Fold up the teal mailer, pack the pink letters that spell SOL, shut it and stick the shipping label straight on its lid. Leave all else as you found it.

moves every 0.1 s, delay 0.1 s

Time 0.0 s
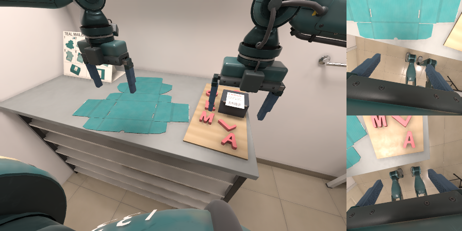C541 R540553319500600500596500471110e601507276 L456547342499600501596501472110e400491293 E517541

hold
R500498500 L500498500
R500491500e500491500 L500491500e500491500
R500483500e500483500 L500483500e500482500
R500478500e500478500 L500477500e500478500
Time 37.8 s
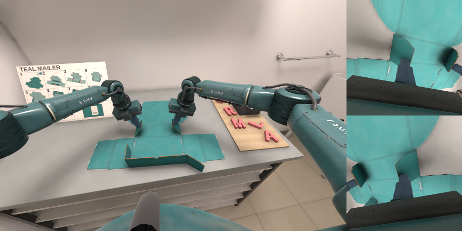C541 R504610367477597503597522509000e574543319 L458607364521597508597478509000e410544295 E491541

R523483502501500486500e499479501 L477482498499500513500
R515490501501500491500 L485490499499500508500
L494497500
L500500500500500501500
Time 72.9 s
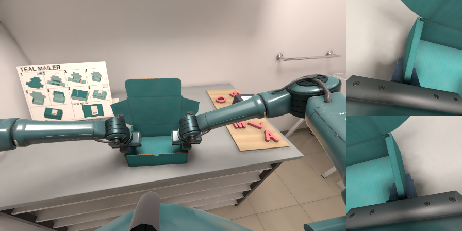C541 R512623345498593538600500505009e581539318 L456621342499593538600499507009e396543287 E491541

R498500510 L498499515
R496500518 L497499517
R496500521 L497500517500498499500
R496500520502500501523 L497500515500498499522
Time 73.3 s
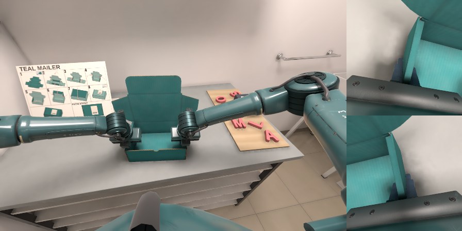C541 R511623350498593538600500506009e579538318 L455620348499592538600499507009e397543288 E491541

R497500513 L499500509
R500501504501500500500 L500499503
hold
hold
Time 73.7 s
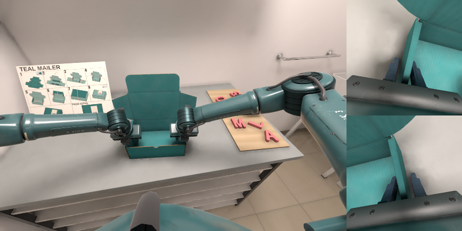C541 R510623354497592539600501506032e578538319 L454620351499592538600498508031e398543289 E491541

hold
R501500500 L500499500499500500500
R501492497498500500500 L500490497497500500500
R500483494495500500500 L501478494496501500500
R500473492493500500500 L500467493493501500500
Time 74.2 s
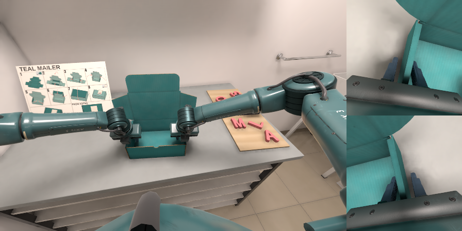C541 R510620353497593537600501506032e579536318 L454617350499593536600498508031e397540288 E491541

R500467491491500500538e504490498 L498460492491500500538e498475499
R500463489489500499500e505479497 L492457488489500500500
R499462485488500499500 L485460481487501500500
R494467474488500499500 L474472471487501499500
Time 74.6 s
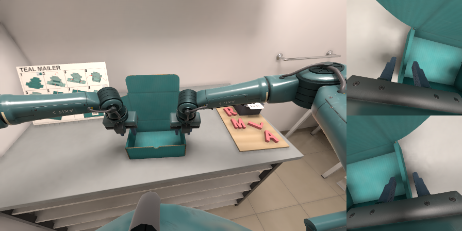C541 R511607350498597525600501506046e581530317 L453601346499597524600499508044e396533287 E491541

R490475463487500499500 L465482464488500499500
R488481457487500499500 L462487461488501500500e473490471
R489485459489500499500 L465488464489501500500
R494492475493500499500 L478493478493500500500
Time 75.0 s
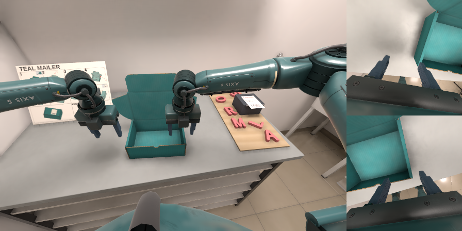C541 R507595335499600506600500506070e580524317 L439591331500600506600499506069e385527276 E491541

R498498492
L499501500
L500501500
hold
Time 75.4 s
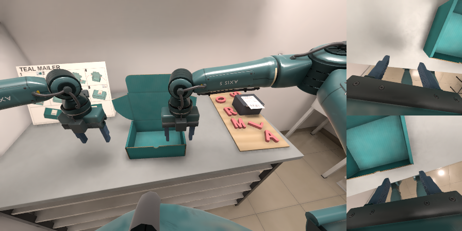C541 R505593328500600500600500506070e579523317 L434590325500600500600500506069e382527272 E491541

B499498503
B498495508
B496491515
B494487521
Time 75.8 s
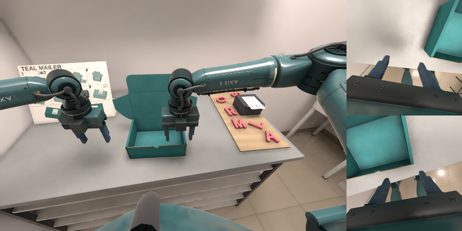C541 R505593328500600500600500506070e579523317 L434590325500600500600500506069e382527272 E491541

B492483526
B491480531
B490477536
B489474541
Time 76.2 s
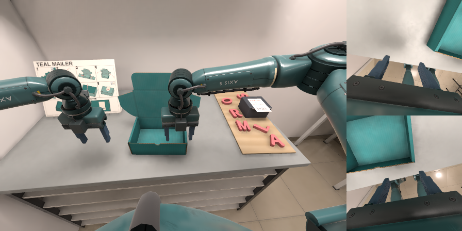C541 R505593328500600500600500506070e579523317 L434590325500600500600500506069e382527272 E491541

B488471545
B487469549
B486467552
B486465555
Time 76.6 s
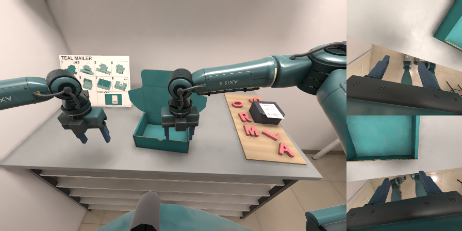C541 R505593328500600500600500506070e579523317 L434590325500600500600500506069e382527272 E491541

B485463558
B485462559
B485462560
B485462559
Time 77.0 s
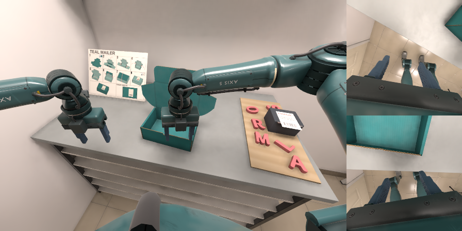C541 R505593328500600500600500506070e579523319 L434590325500600501600500506069e383527268 E491541

B484462559
B484462559
B485463559
B486464556
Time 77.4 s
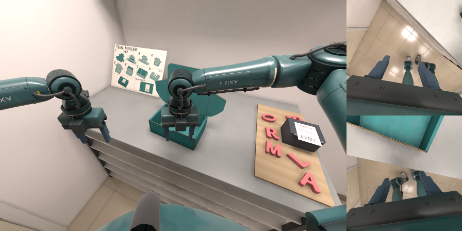C541 R505593328500600500600500506070e579523317 L434590325500600501600500506069e382527272 E491541

B486466553
B486468550
B487470548
B489472544
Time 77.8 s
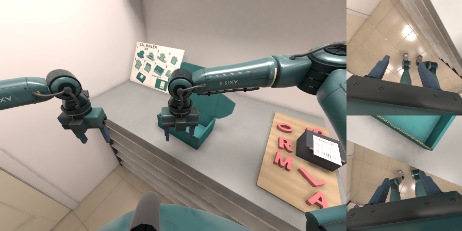C541 R505593328500600500600500506070e579523317 L434590325500600500600500506069e382527272 E491541

B490475539
B491479534
B492482528
B493485523
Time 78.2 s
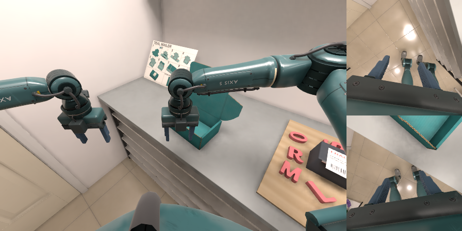C541 R505593328500600500600500506070e578523317 L434590325500600500600500506069e381527272 E491541

B495489518
B496493512
B498496506
hold
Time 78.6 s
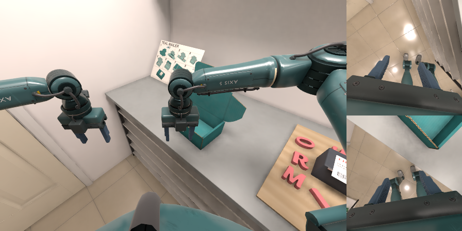C541 R505593328500600500600500506070e579523317 L434590325500600500600500506069e382527272 E491541

hold
hold
hold
hold
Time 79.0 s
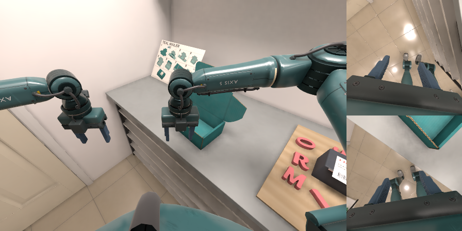C541 R505593328500600500600500506070e579523317 L434590325500600500600500506069e382527272 E491541

R504500499500503500500
R526501495501516500500
R550502491502530499500
R562503489503536499500
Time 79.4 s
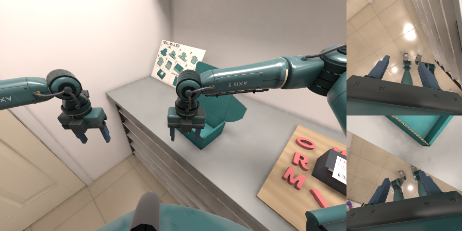C541 R514593327501600501599500488070e584523316 L434590325500600500600500506069e382527272 E491541

R562503488503537500500
R561503488502537500500
R560503489502537500500e549506456
R561503489503537500500e546509450
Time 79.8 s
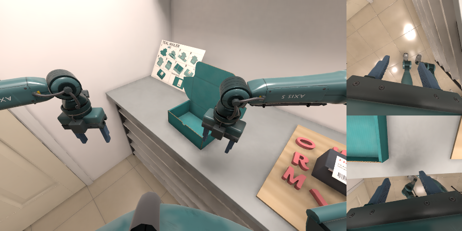C541 R544594321502600505572502431070e614526296 L434590325500600500600500506069e382527272 E491541

R561503490503537500500e542515445
R561503493503537501500e536518441
R561503496504537501515
R561503498504537501500
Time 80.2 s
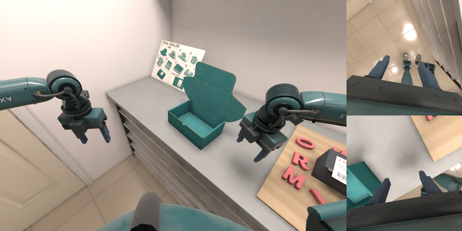C541 R572596318504600509523507403075e630534270 L434590325500600500600500506069e382527272 E491541

R562502500504537502500
R562502503504537502500
R562502505504536502500e503515462
R562503507505536502500e501515468
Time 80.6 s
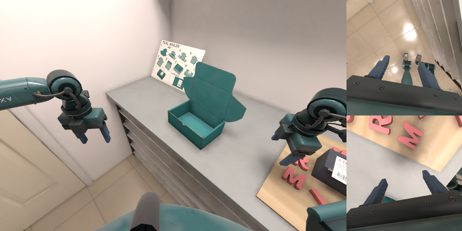C541 R596596319506599511473513404085e634539253 L434590325500600500600500506069e382527272 E491541

R561502508505536503500e499511478
R562502509505537503500e499507485
R562502509505537504500e499505491
R562502509506536504500e499504495
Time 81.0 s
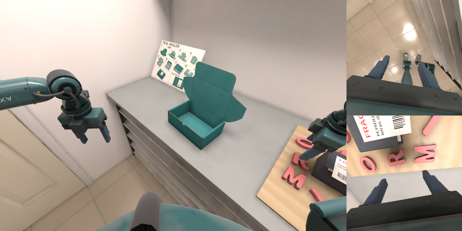C541 R624597322509599514425516435085e634544241 L434590325500600500600500506069e382527272 E491541

R562501509506536504500e500501501
R562502509506536504500e501497507
R561501510506536504500e501496512
R562501510507536505500e501495517
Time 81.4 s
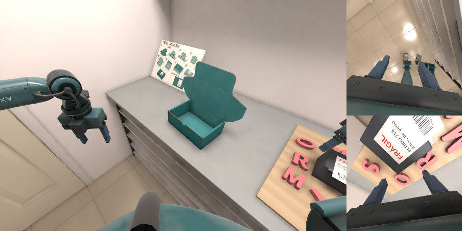C541 R651598326510598517402513486085e634544241 L434590325500600500600500506069e382527272 E491541

R562501510507536505500e500493522
R560501510507535505500
R556501510506533505500
R536500507504521503500
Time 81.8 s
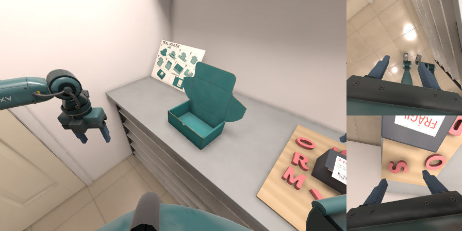C541 R678599329512597521409502541085e634541251 L434590325500600500600500506069e382527272 E491541

R513498505
R502498503501501499500
hold
R500501501500499499497
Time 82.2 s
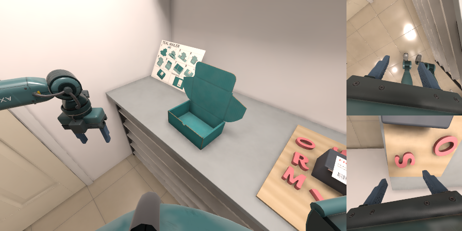C541 R684599331513597522415500552085e633538258 L434590325500600500600500506069e382527272 E491541

R499513502500497500500
R498527503500495500500
R498533504500494499500
R498532504500494500500
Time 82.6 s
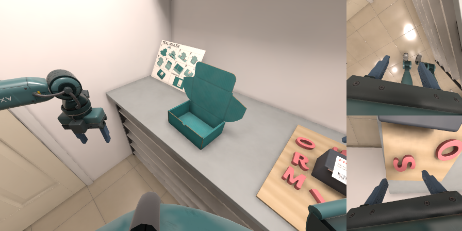C541 R684609332512597522412501547082e633538261 L434590325500600500600500506069e382527272 E491541

R498526503
R499521501
R500519500e497505507
R500519500e498508507 Le499502500
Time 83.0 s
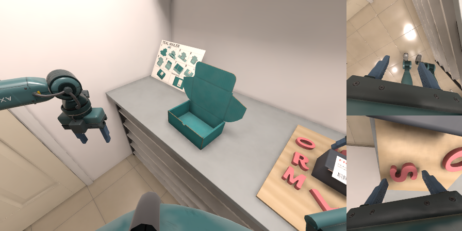C541 R683618332511597523410500544082e631538266 L434590325500600500600500506069e382527272 E491541

R501512500e497505506
R500504500
hold
R500500500500500500475
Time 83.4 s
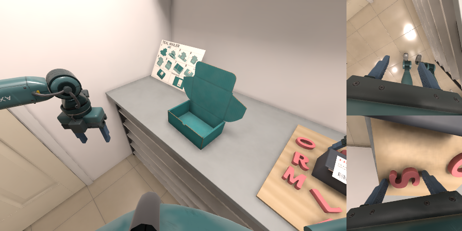C541 R683623332511597523410500544082e630540269 L434590325500600500600500506069e382527272 E491541

hold
hold
hold
hold
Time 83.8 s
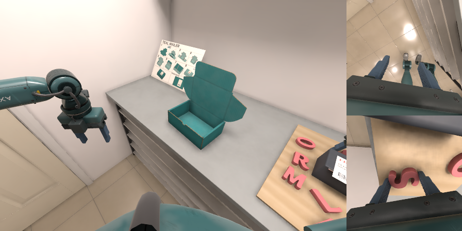C541 R683623332511597523410500544066e630540269 L434590325500600500600500506069e382527272 E491541

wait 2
R499493500
R499483500
R500470500
R500459500500499500500
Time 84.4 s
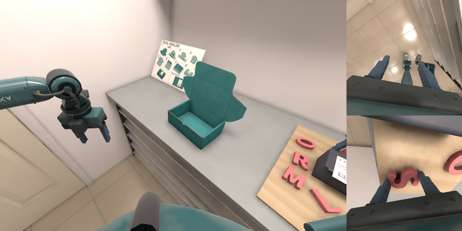C541 R683619332511597523410500544066e631539266 L434590325500600500600500506069e382527272 E491541

R500454500
R500454499500500500500
R500469499
hold
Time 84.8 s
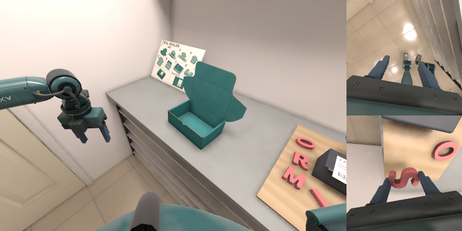C541 R683599332511597523410500543066e633537259 L434590325500600500600500506069e382527272 E491541

R500500501
hold
hold
hold
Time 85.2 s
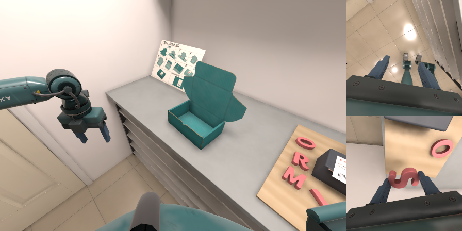C541 R683597332511597523410500544066e633537259 L434589325500600500600500506069e382527272 E491541

R499500500
R499499500
hold
hold
hold
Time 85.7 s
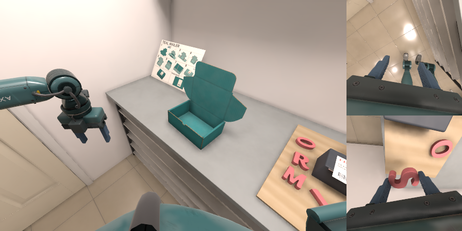C541 R683597332511597523410500543066e633537259 L434590325500600500600500506069e382527272 E491541

R476500496500496500500
R451500492499492500500
R441498490499490500500
R437499490498489501500
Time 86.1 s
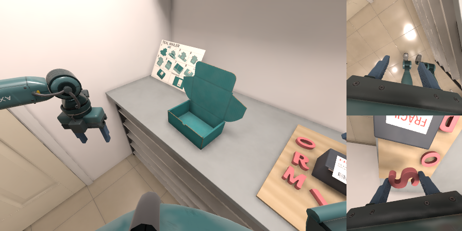C541 R666596330510597524406501534066e634540246 L434589325500600500600500506069e382527272 E491541

R435500490498489501500
R436500490499489501500e499504482
R435499490499489501500e499504486
R435499490498489501500e499503492
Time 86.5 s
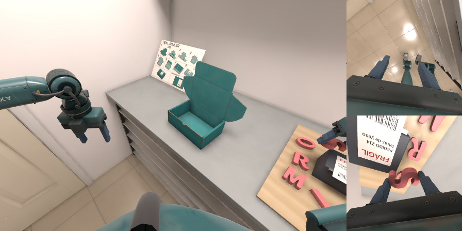C541 R641596326506597523402501520066e634541239 L434589325500600500600500506069e382527272 E491541

R435500490498489501500e500501496
R434500490499489501500e500499502
R435500490499489501500e501498507
R436499491499489501500e501495516
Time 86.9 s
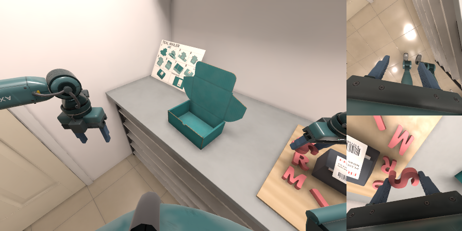C541 R609596321501597522400501502066e634541238 L434590325500600500600500506069e382527272 E491541

R435500495499489501500e501495527
R434500501500488501500
R437500510500488501500
R439501519500488501500
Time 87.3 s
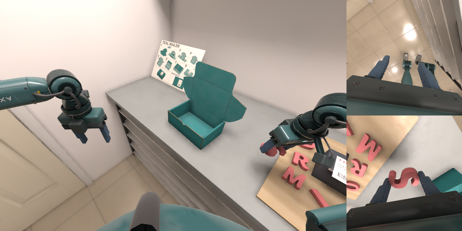C541 R580596321497598522401500484066e634538255 L434590325500600500600500506069e382527272 E491541

R444501529500488501500
R449501537500488500500
R453500544501488500500e470488562
R456501549501489501500e465488556
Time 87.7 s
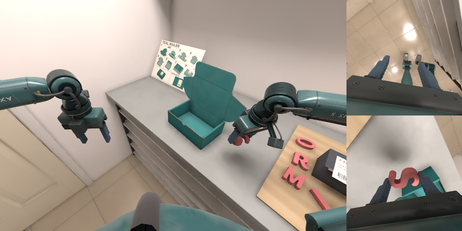C541 R559597334493598520405500468066e627534277 L434590325500600500600500506069e382527272 E491541

R459501551501489501500e463493549
R460501551502489501500e461497543
R459501552502489501500e457498540
R459501551502489501500
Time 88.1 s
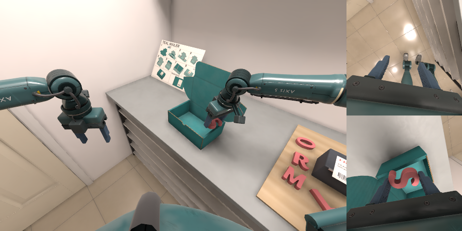C541 R540597356489597520412499452066e610530300 L434590325500600500600500506069e382527272 E491541

R459501551502489501500
R460502551502490501500
R468512542502492500500
R480527528502495500500
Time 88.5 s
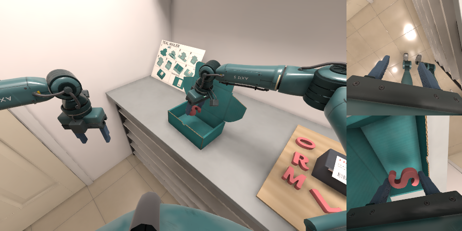C541 R522599377484597519421499439066e588532315 L434590325500600500600500506069e382527272 E491541

R490537517
R496541510
R499536505
R500527503
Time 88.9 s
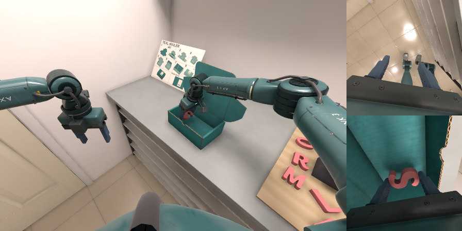C541 R517617383484597519423500437066e575543319 L434590325500600500600500506069e382527272 E491541

R501520502
R501517501501500500511
R501511500
R501504500500500500500
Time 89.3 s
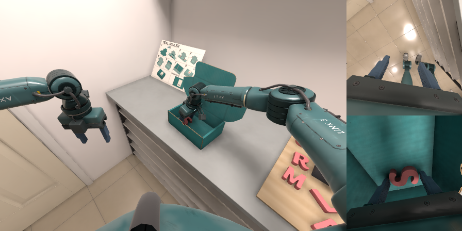C541 R517624384484597520423500437076e573547319 L434590325500600500600500506069e382527272 E491541

hold
R500500500
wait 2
R500481500
R500462499
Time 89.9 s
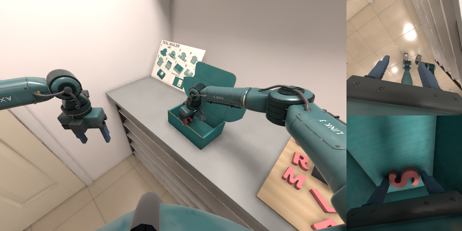C541 R517625384484597520423500437077e573548319 L434590325500600500600500506069e382527272 E491541

R500454500
R501457498e508475499 Le500500500
R509462488499502500500
R518470475497505500500
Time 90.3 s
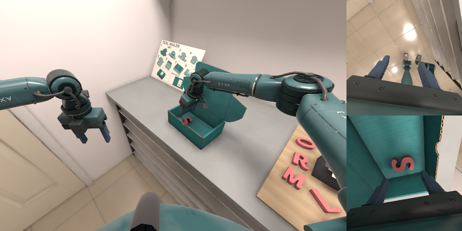C541 R517606384484597520423500437077e577538319 L434590325500600500600500506069e382527272 E491541

R527483463497508500500
R533495454496510501500
R536499449496511501500
R536499449496511500500
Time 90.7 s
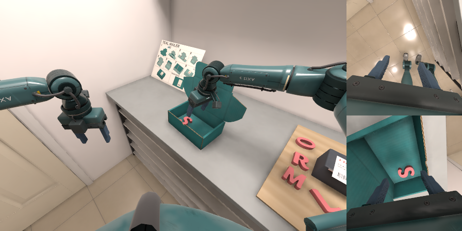C541 R529598369485597518416498446077e594531312 L434590325500600500600500506069e382527272 E491541

R535500449495510500500
R535500450495510500500
R536500449496511500500e536500460
R537500450496511500500e535501455
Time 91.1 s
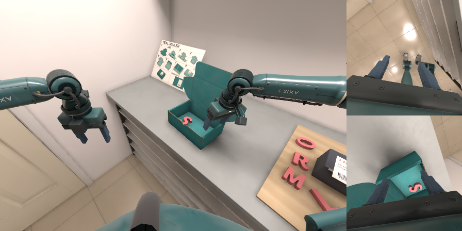C541 R544597346488598515408495460077e613531297 L434590325500600500600500506069e382527272 E491541

R539499452496511500500
R543500456495512499508
R549501466495513499500
R554501476496513499500
